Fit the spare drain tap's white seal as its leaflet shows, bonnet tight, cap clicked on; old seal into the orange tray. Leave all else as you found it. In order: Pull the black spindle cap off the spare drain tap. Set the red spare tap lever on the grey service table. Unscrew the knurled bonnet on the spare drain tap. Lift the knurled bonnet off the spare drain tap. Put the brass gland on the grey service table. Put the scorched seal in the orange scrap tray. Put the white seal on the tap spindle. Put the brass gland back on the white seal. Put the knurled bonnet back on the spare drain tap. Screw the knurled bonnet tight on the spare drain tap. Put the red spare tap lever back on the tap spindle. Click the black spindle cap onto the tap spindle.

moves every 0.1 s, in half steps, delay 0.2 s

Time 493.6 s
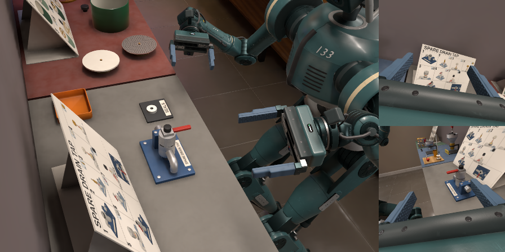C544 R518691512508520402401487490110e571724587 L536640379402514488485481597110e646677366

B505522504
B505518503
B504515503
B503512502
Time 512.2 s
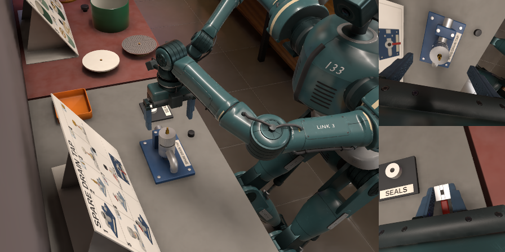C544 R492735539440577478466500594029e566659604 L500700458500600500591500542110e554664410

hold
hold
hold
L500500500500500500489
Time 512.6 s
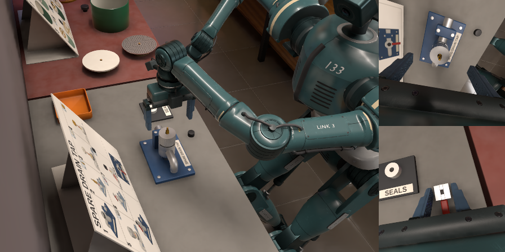C544 R492735539440577478466500594037e566659604 L500700458500600500591500542110e554664410

R500482500 L500504500500504500500
R500458500 L498508498500510500479
R500442500 L498512498500516500500e501490494
R500442500 L497514496500518500480e501486492
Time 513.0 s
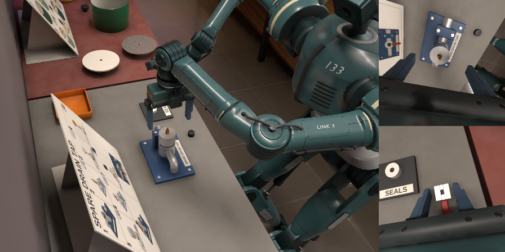C544 R492735539440577478466500594044e567659605 L500700458500600500591500542101e554664410

R500458500 L495514497500518500500e501488494
L496516499500520500488
L496518499500520500500
L498524500500522500500
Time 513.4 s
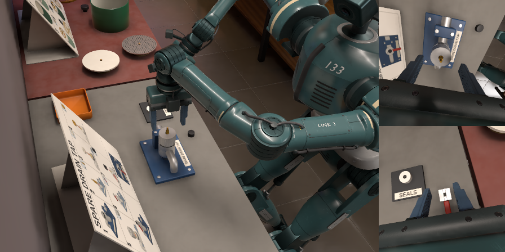C544 R492723539440577478466500594044e570654606 L499703458500600500595500530070e555662409

L500534500500526500500
L500542500502530500500
L500540500502526500500
L500530500500520500500
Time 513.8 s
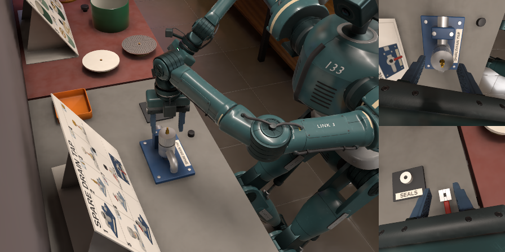C544 R492723539440577478466500594044e570654606 L498708457500600500599500513064e555664409

L500520500500512500500
L500510500
L500504498
L500502500500500500474
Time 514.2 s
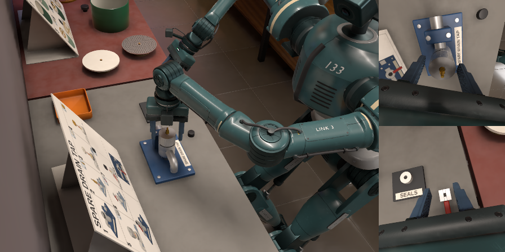C544 R492723539440577478466500594044e570654606 L498714458500600500600500498064e555667409

L500500500
hold
hold
L500500500500498500500
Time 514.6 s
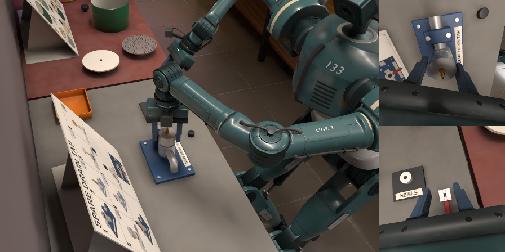C544 R492723539440577478466500594044e570654606 L498715457500600500600500498054e555667409

L500498500500466500500
L500498500498422500500
L500498500498394500500
L500498500498386500500
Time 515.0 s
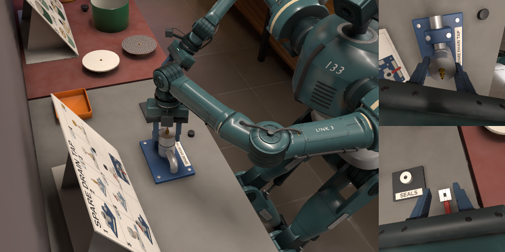C544 R492723539440577478466500594044e570654606 L499715457500600500600500506047e555668409

L498498500498386500500
L498496500498384500500e503510504
L498496500498384500500
L498496500498386500500
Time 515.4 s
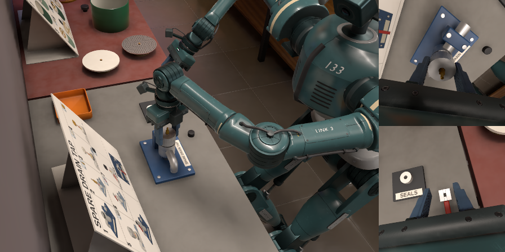C544 R492723539440577478466500594044e570654606 L499715457500600500567500575047e555668409

L498496500498384500500
L498496500498384500500
L498494500498386500500
L498494500498386500500
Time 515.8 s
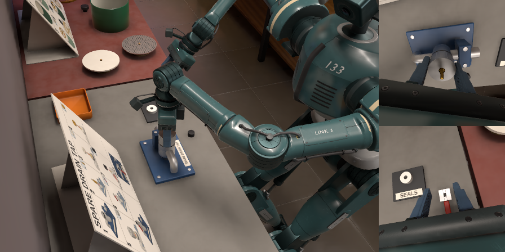C544 R492723539440577478466500594044e570654606 L499715457501600500489500599047e555671410

L498494500498386500500e501510506
L498494498496386501500
L498494498496384501500
L498494500498386498500
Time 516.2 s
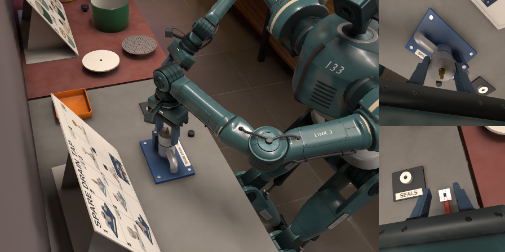C544 R492723539440577478466500594044e570654606 L499715457500600501420499560047e556673410

L498492500498384498500
L498492500498386500500e500512512
R500500500 L498492500500418500500
L498492500500464500500
